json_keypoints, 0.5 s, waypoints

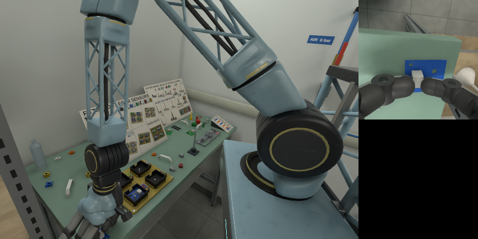R 504 66 19, 11 12 -99, 38 91 16, 6, tips 0 -16 159, 30 121 161, 0 13 161, -30 121 161. Base. Camera 250 362 584, 12 -89 -43, -98 -17 8
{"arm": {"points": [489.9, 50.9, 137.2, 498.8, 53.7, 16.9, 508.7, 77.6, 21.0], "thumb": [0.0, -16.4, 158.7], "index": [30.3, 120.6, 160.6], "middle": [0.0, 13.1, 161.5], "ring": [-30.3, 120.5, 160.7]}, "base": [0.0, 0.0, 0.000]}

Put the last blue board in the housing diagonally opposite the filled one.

{"arm": {"points": [488.3, 46.5, 163.8, 498.3, 52.1, 43.9, 505.9, 70.3, 47.0], "thumb": [0.0, -12.8, 155.8], "index": [30.3, 110.3, 168.2], "middle": [0.0, 5.4, 156.5], "ring": [-30.3, 110.2, 168.3]}}
